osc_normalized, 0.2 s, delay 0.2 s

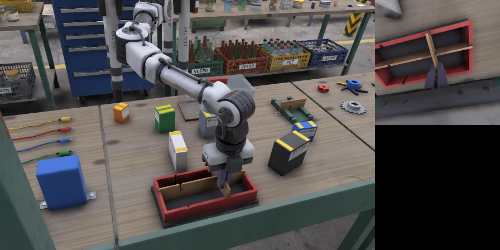R 898 23 861, 0 0 -100, -2 100 0, 3. Base. Camera 1349 -242 1413, -76 27 -59, 30 95 4

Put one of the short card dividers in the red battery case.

[0.000, 0.001, -0.027, 0.000, 0.000, 0.000, 1.00, 0.000, 0.000, 0.000]
